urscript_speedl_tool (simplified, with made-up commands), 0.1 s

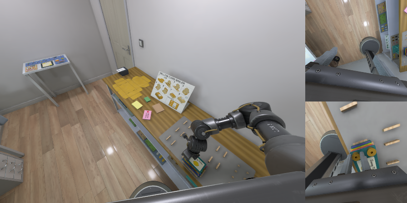R 231 735 208, 0 100 0, 83 0 56, 24. L -501 250 158, 0 100 0, 99 0 12, 110. Base. Head -7 46. Camera 819, 0 72 70, 100 0 0

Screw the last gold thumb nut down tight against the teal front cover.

right: speedl(in_tool([0.000, 0.000, 0.000, 0.01, 0.00, 2.11]), a=5)
right: rq_move(209)
left: speedl(in_tool([0.000, 0.000, 0.000, 0.00, 0.00, 0.00]), a=5)
left: rq_move(0)
set_base([0.000, 0.000, 0.00])
set_head([0.00, 0.00])
